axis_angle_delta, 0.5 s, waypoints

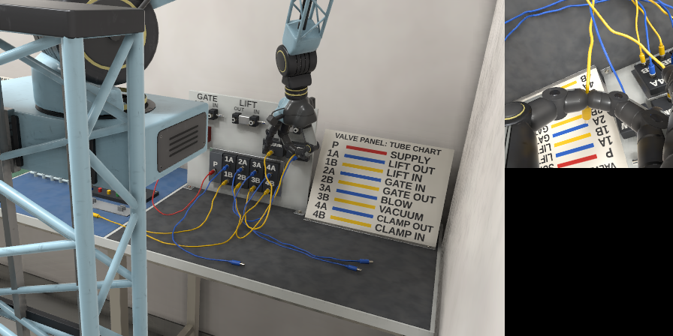R 768 -107 1105, 23 -3 -97, 48 87 8, 0, tips 0 -13 159, 30 95 176, 0 6 162, -30 94 177. Camera -487 -442 1528, 88 33 -34, 37 -93 6

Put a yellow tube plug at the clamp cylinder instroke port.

position: 4.5 4.5 3.1; rotation: 0.02 0.05 1.00 26.6; thumb: 0.0 1.6 -1.1; index: 0.0 0.0 0.0; middle: 0.0 -2.5 -2.0; ring: 0.0 0.0 0.0
